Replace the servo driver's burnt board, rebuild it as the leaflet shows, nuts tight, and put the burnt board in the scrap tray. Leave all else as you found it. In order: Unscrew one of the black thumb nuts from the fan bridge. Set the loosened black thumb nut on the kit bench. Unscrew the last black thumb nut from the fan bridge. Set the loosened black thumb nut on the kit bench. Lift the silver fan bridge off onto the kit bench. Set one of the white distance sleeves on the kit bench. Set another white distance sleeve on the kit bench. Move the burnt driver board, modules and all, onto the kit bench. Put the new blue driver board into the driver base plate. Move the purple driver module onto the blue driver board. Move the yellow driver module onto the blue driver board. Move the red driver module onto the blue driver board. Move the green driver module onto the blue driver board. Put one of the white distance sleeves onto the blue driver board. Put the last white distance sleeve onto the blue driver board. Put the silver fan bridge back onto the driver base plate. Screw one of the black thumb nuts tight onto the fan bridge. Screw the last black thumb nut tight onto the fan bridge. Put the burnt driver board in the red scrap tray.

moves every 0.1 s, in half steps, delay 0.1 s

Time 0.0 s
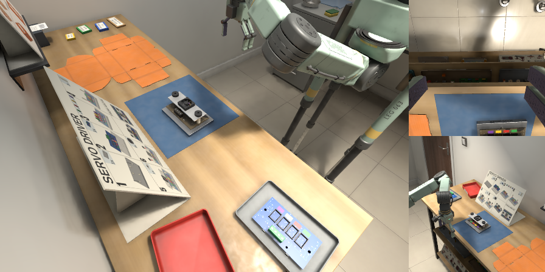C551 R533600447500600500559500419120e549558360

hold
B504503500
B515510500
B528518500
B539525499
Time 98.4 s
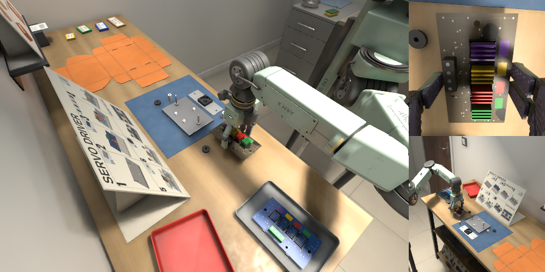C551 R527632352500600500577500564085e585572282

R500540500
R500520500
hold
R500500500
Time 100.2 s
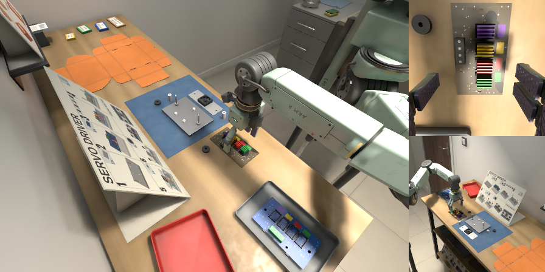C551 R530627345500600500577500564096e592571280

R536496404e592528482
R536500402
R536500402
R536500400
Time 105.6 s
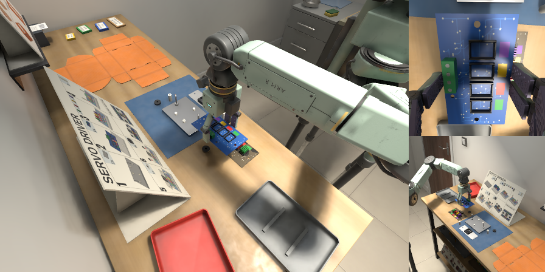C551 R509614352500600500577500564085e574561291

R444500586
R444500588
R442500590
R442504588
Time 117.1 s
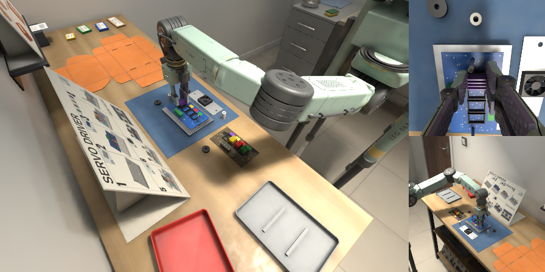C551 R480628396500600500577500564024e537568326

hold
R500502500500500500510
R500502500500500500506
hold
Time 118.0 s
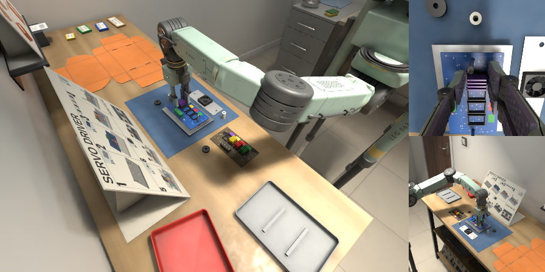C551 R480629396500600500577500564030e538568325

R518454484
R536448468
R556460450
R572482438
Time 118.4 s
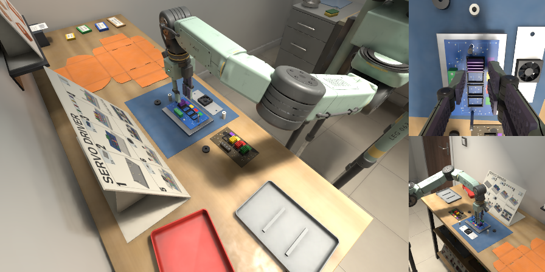C551 R484620392499600500577500564030e541564322

R578494430
R580498430
R580500430e570504428
R578502430
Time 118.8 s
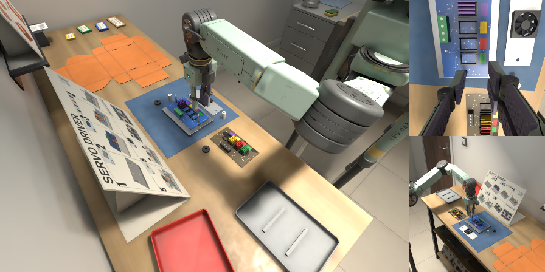C551 R501618378499600500577501564030e555561305

R576504432
R576510434
R566528442
R550542456
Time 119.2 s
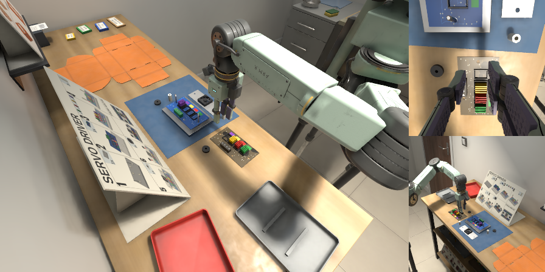C551 R518618363499600500577501564030e573562291

R530546474
R514538488
R504522496
hold
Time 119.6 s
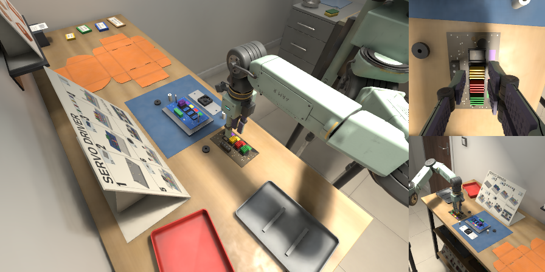C551 R525627357500600500577500564030e581567285

hold
hold
R500516502
R500530502
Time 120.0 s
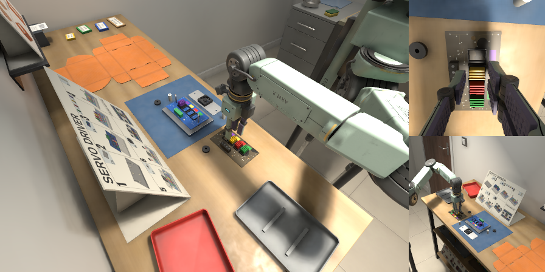C551 R525629357500600500577500564030e581568285

R502532500
R500526500
R500516500
hold
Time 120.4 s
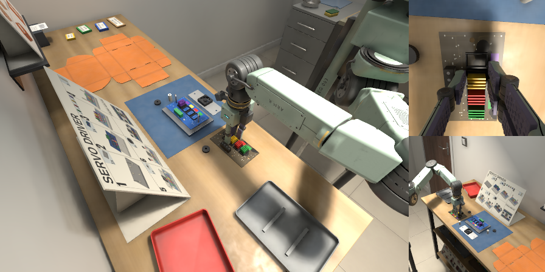C551 R525635357500600500577500564030e580570285

hold
hold
R500500500500500500489
hold
hold
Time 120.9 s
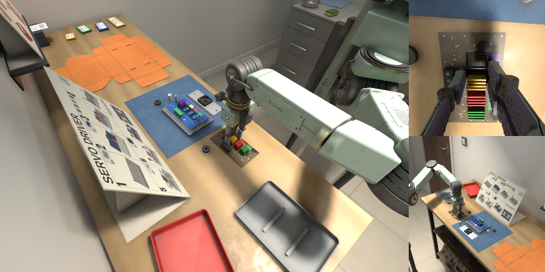C551 R525635357500600500577500564026e580570285

hold
hold
hold
R500500500500500500494
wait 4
R500482500
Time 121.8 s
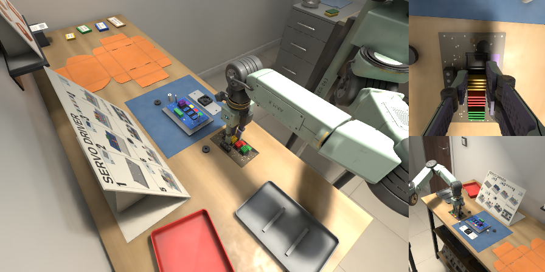C551 R525635357500600500577500564023e580570285

R500460500
R496440504
R488430512
R466434528
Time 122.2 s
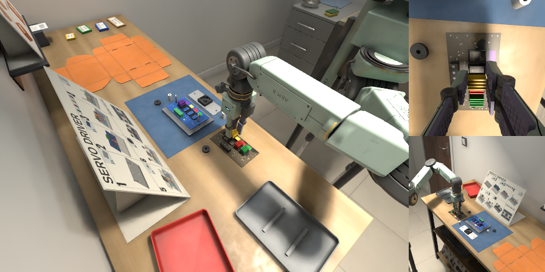C551 R525625357500600500577500564023e581567286

R444442546
R432468560
R424486566
R422498566
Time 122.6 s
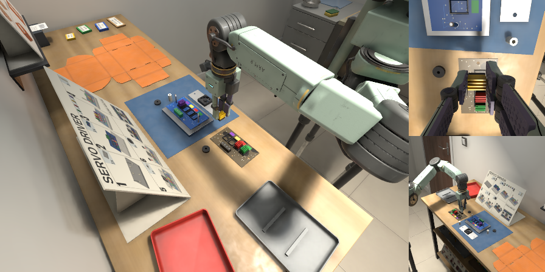C551 R512615368501600500577499564023e569560295

R420502568
R418504570
R422508566
R432524556
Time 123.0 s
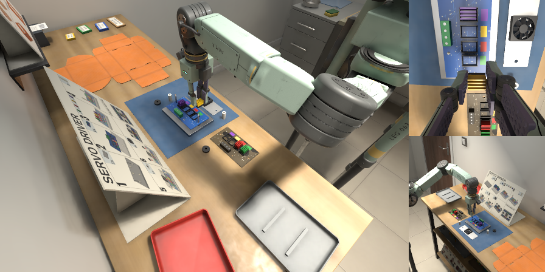C551 R495615383501600500577499564023e551560310

R446538546
R468542526
R488540510
R496526500
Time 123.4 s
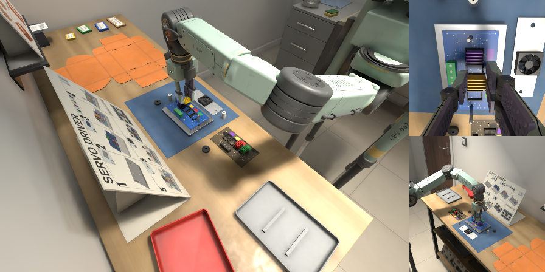C551 R485624391500600500577500564023e541565321

hold
R500500500
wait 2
R500506500
R500510500
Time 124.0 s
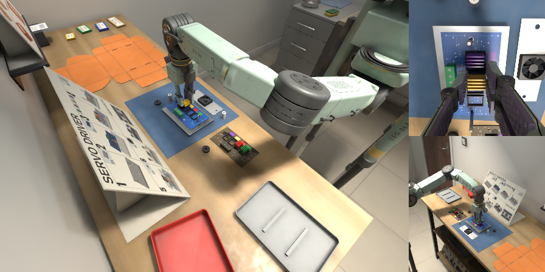C551 R485625391500600500577500564023e541565320

R498512498
R498510498
R498508498
R500508500
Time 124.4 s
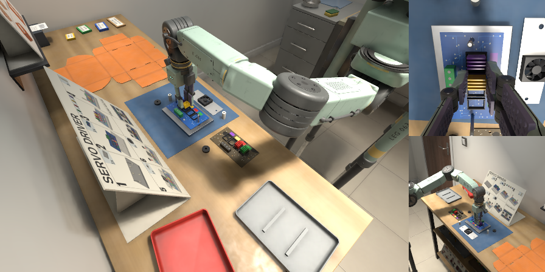C551 R484627391500600500577500564023e541566320

R500508500
R500508500
R500506500
hold
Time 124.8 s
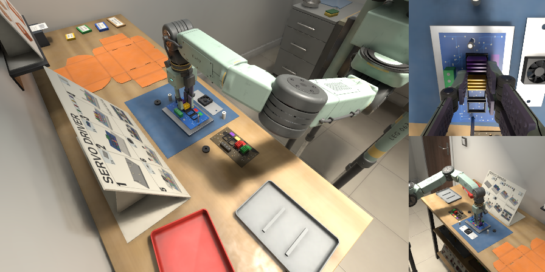C551 R484629391500600500577500564023e541567320

hold
R500502500500500500510
R500502500500500500506
hold
hold
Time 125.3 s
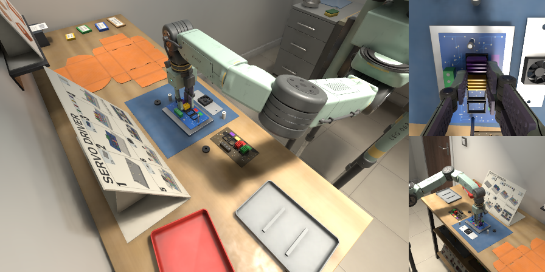C551 R484629391500600500577500564028e541567320

hold
hold
R500486500
R504470498
R518454484
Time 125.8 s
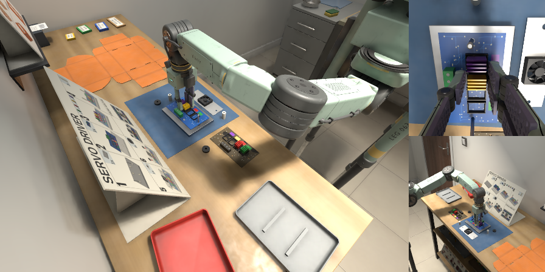C551 R484627391500600500577500564030e541566320

R536448468
R556462450
R570482438
R578494430e568498426
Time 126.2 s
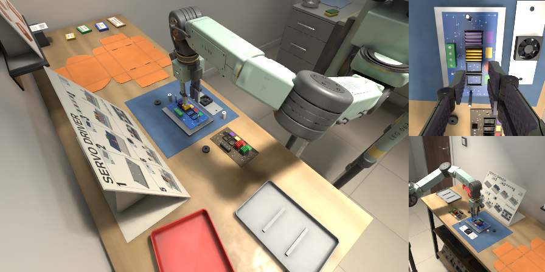C551 R492618385499600500577500564030e548561313

R580498430
R580500430
R580502430
R580504430
